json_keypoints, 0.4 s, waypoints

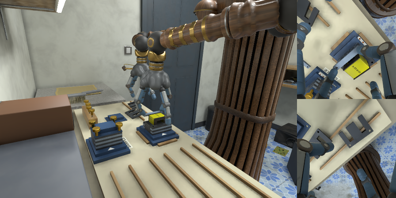R 562 -192 116, 0 0 -100, -100 -5 0, 89, tips 0 -54 179, 146 0 157, 0 54 179, -146 0 157. L 623 75 120, 0 -8 -100, -100 -6 0, 75, tips 0 46 179, 116 0 177, 0 -48 179, -115 0 177. Camera 952 687 391, -42 -85 -31, -90 44 2
{"right": {"points": [561.6, -192.4, 236.0, 615.7, -189.8, 115.9, 507.3, -194.9, 116.0], "thumb": [0.0, -54.0, 178.5], "index": [145.9, 0.0, 157.5], "middle": [0.1, 54.1, 178.6], "ring": [-146.1, 0.0, 157.5]}, "left": {"points": [623.3, 84.2, 239.3, 575.9, 72.1, 119.9, 670.7, 77.4, 119.5], "thumb": [0.0, 46.3, 178.8], "index": [115.5, 0.1, 176.5], "middle": [0.0, -48.2, 179.3], "ring": [-115.2, 0.1, 176.6]}}

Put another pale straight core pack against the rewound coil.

{"right": {"points": [561.8, -191.9, 234.5, 615.7, -189.4, 114.4, 507.5, -194.5, 114.6], "thumb": [0.0, -54.1, 178.8], "index": [145.6, 0.0, 157.3], "middle": [0.3, 54.6, 178.9], "ring": [-145.5, 0.0, 156.9]}, "left": {"points": [623.6, 86.0, 225.3, 584.4, 74.2, 105.6, 664.3, 78.1, 105.8], "thumb": [0.0, 34.1, 174.4], "middle": [0.1, -28.4, 172.8], "ring": [-115.3, 0.1, 176.6]}}
